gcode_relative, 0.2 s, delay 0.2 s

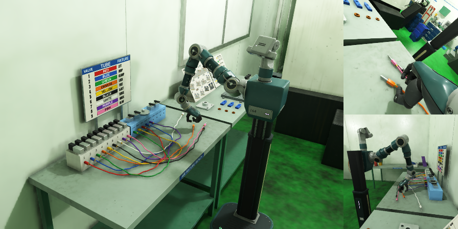R -38 -458 42, -7 -6 -100, -50 87 -2, 12, tips 17 28 107, 18 66 108, 7 43 74, -10 40 66, -21 39 59. Base. Camera 1697 375 979, -79 -46 -42, -52 85 4

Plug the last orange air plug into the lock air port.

G91 G1 X-5.8 Y-1.6 Z-15.5 A0.0 B0.0 C-1.6 S12.0
